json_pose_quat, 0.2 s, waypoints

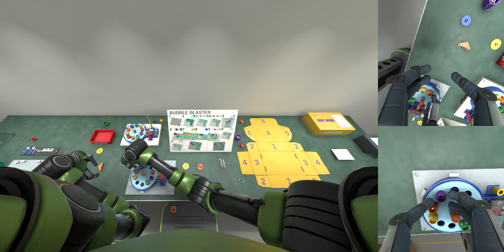R 346 299 817, 1 -3 -100, 7 -100 3, 26, tips 0 -23 146, 12 21 147, -12 21 147. L 297 482 914, 0 0 -100, 94 34 0, 38, tips 0 28 146, 12 -27 147, -12 -27 147. Base. Head 0 54. Camera 105 3 1565, 58 0 -81, 0 -100 0
{"right": {"position": [0.346, 0.299, 0.817], "rotation": [0.016, 0.999, 0.035, 0.003], "gripper": 0.026, "thumb": [0.000, -0.023, 0.146], "index": [0.012, 0.021, 0.147], "middle": [-0.012, 0.021, 0.147]}, "left": {"position": [0.297, 0.482, 0.914], "rotation": [0.001, -0.574, -0.819, 0.000], "gripper": 0.038, "thumb": [0.000, 0.028, 0.146], "index": [0.012, -0.027, 0.147], "middle": [-0.012, -0.027, 0.147]}, "base": [0.000, 0.000, 0.000], "head": [0.000, 0.950]}

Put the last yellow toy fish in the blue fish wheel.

{"right": {"position": [0.348, 0.276, 0.857], "rotation": [0.016, 1.000, 0.005, 0.002], "index": [0.012, 0.020, 0.147]}, "left": {"position": [0.299, 0.482, 0.914], "rotation": [0.001, -0.575, -0.818, 0.000]}}
